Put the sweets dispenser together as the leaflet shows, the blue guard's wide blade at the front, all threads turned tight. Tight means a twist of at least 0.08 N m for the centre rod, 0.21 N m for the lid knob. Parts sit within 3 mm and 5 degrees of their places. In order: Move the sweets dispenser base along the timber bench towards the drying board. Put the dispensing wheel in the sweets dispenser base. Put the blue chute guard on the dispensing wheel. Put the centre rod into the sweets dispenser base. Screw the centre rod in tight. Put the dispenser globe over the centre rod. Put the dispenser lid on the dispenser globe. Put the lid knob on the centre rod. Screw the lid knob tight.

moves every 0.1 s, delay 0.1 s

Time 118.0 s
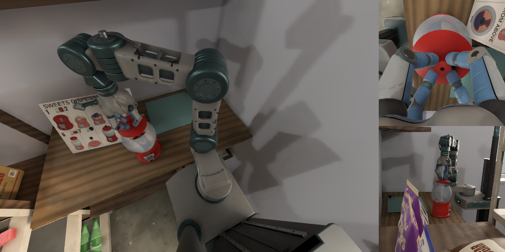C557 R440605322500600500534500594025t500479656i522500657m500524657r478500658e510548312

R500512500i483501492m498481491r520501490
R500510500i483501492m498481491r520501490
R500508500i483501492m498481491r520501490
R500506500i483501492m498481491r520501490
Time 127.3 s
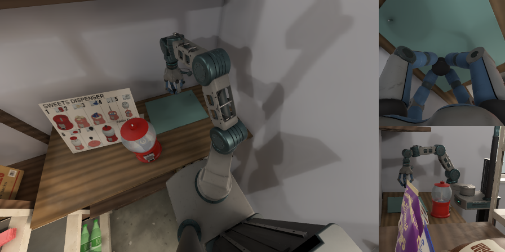C557 R478633401500600501417501445025t500477657i521500657m500521657r477500657e518560343

R474472445499455500500
R474472446499455500500
R474472446499455499500
R474472446499455499500
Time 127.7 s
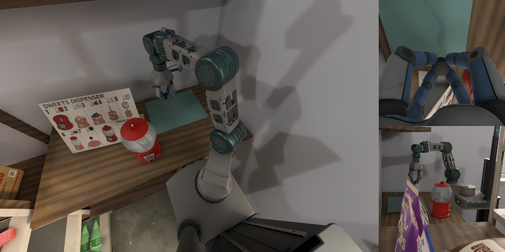C557 R466621378499600501468501405025t500477657i521500657m500521657r477500657e519553330

R474472445499457500500
R475472445499459500500
R474473446500461499500
R474473446500464499500
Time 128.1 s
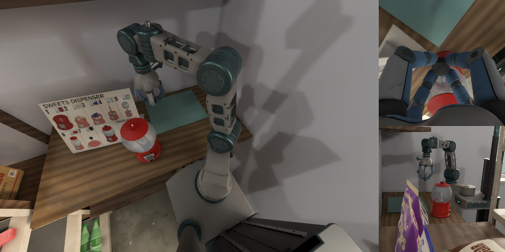C557 R455609355499600500530501404025t500477657i521500657m500521657r477500657e519550321

R474474446500468500500
R475477448499473500500
R476480450499478500500
R481486460500485500500
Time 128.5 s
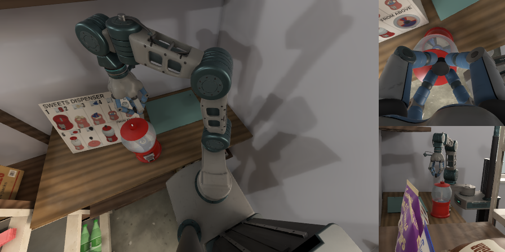C557 R444598333499600500568500426025t500477657i521500657m500521657r477500657e514549317

R488495473
R493500486
R497501494
R499501499499500500500
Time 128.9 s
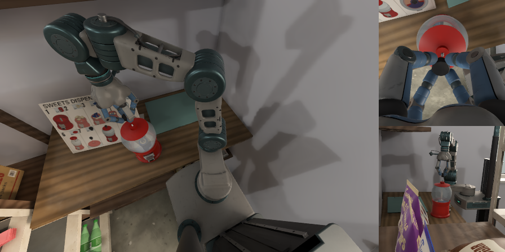C557 R439596323499600500574501433025t500477657i521500657m500521657r477500657e510549315

hold
hold
hold
R502500500
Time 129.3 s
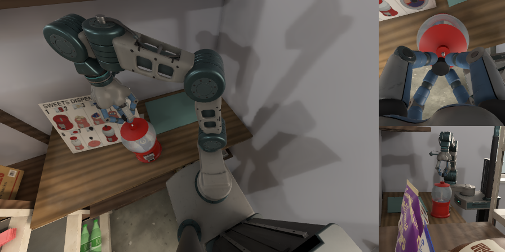C557 R439596322499600500574500433025t500477657i521500657m500521657r477500657e509549314

R503502500
R503504500i482501491m501478488
R502505500
R501506500
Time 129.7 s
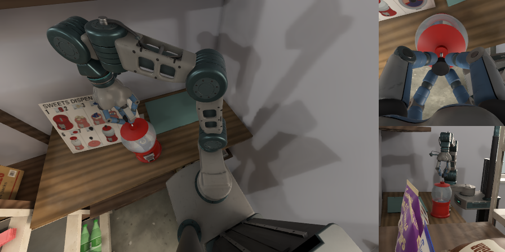C557 R440597322499600500574500433025t500477657i521500657m500521657r477500657e510549314

R500506500
R500505500m501478488
R500505500m501478488
R500506500m501478488
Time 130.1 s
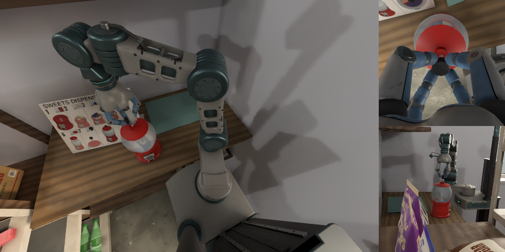C557 R440600322499600500574500433025t500477657i521500657m500521657r477500657e511549314

R500506500i482501491m501478488r520501490
R500505500i482501491m501478488r520501490
R500505500i482501491m502478488r520501490
R500506500i482501491m502478488r520501490
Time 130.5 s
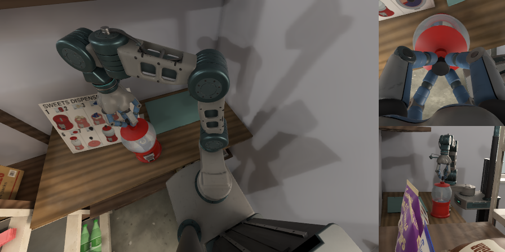C557 R440602322499600500574500433025t500477657i521500657m500521657r477500657e511549314

R500506500i482501491m502478488r520501490
R500505500m502478488r520501490
R500503500i483501491m502478488r520501490
R500500500i483501491m502478488r520501490
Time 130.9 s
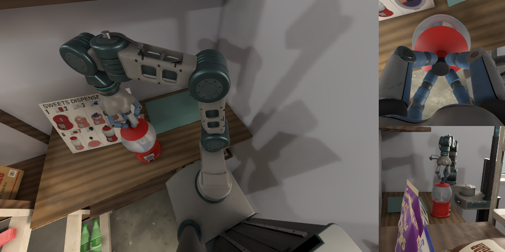C557 R440604322499600500574501433025t500477657i521500657m500521657r477500657e511549314

Ri483501491m502478488r520501490
Ri483501491m502478488r520501490
Ri483501491m502478488r520501490
Ri483501491m502478488r520501490
Ri483501491m502478488r520501490
R500500500500509500500t500514493i482501491m502477487r521501489
